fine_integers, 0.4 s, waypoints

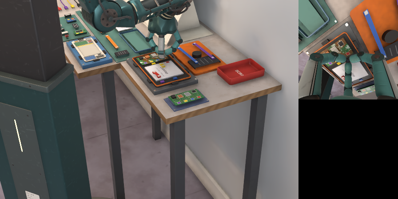R 408 -129 37, 0 0 -100, -22 -98 0, 11, tips 0 -15 136, 11 6 136, -12 7 137. Base. Camera -898 -745 836, 74 38 -56, 44 -90 -4
40839,-12865,3704,-31188,3448,-12,1116,0,-1498,13589,1115,644,13634,-1193,689,13655,0,0,0

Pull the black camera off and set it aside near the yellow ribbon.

37757,-15862,3693,-30419,7898,61,0,0,-894,13286,65,294,12882,6,289,12760,-8,0,0
